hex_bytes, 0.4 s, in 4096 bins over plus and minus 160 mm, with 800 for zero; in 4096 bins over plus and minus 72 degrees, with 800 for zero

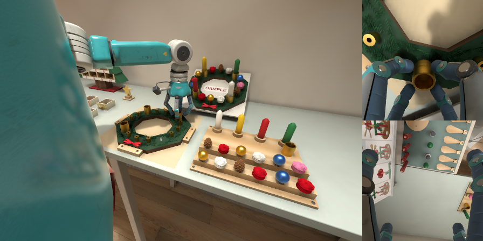R 512 -92 -59, 0 100 0, -55 0 83, 126, tips 0 -73 123, 72 0 123, 0 72 123, -72 0 123. L -9 276 520, -1 100 0, -99 -1 15, 33, tips 0 23 123, 24 0 123, 0 -23 123, -24 0 123. Base. Head 57 31. Camera 315, 0 51 86, 100 0 0

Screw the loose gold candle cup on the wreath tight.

8008008008008008000008008008008008008008008008008008008008008037F78058087CBC9E8007CA7FA7C68007FA8008387FD835800801800800800800800
